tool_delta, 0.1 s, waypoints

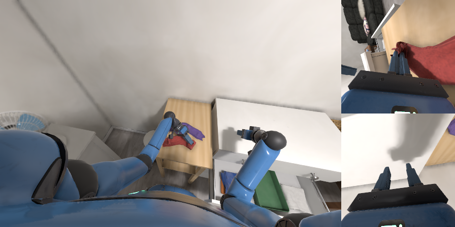R 430 597 324, 12 81 57, -98 0 21, 44. L 134 721 325, 63 59 -51, -40 81 44, 4. Base. Head 11 52. Camera 1054, 0 78 62, 100 0 0

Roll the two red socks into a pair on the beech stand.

R500500500500500501500 L501496499500499500511 B501501500 E502500
